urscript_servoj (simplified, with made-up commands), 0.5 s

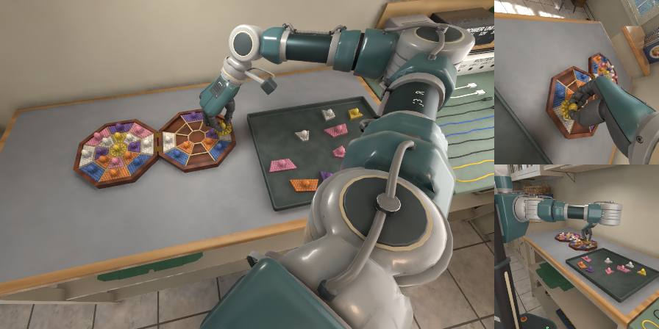R joints 81 82 -89 105 112 -61 -66, 453 -318 881, 10 -11 -99, 21 97 -9, 7, tips 15 34 124, 25 57 126, 5 55 124, -10 43 56, -22 42 51. Torso joints 638. Base. Head -46 57. Camera 100 -56 1345, 37 -39 -84, -72 -69 0
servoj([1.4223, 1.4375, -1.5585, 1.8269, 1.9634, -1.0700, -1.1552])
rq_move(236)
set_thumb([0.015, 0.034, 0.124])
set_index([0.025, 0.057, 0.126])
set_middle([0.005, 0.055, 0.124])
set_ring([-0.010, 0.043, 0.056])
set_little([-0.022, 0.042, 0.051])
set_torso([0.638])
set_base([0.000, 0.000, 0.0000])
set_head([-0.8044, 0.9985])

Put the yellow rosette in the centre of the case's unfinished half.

servoj([1.4766, 1.1814, -1.6058, 1.6573, 1.9448, -1.0940, -1.1855])
rq_move(255)
set_thumb([0.017, 0.051, 0.118])
set_index([0.022, 0.046, 0.122])
set_middle([0.005, 0.049, 0.121])
set_little([-0.021, 0.041, 0.051])
set_torso([0.636])
set_base([0.000, 0.000, -0.0001])
set_head([-0.8027, 0.9979])
